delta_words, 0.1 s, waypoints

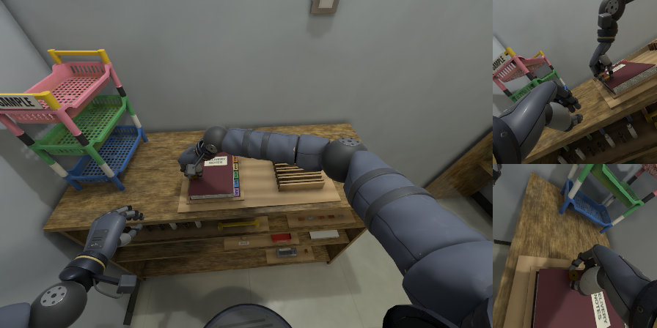R -180 548 432, 0 100 0, -91 -1 42, 6, tips 6 32 125, 22 62 126, 7 45 69, -10 42 62, -22 41 56. L -292 510 241, 7 82 57, 7 56 -82, 8, tips 15 -35 124, 21 -58 126, 4 -58 125, -12 -59 122, -28 -61 109. Base. Head -8 48. Camera 612, 0 75 66, 100 0 0

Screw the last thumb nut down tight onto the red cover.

R up 1 cw 1 close 6t513514496i495486495m500500499r500500500l500500500 L up 1 away 1 cw 1t500500500i500501499m500500500r500499500l500500500 B500500500 E500499
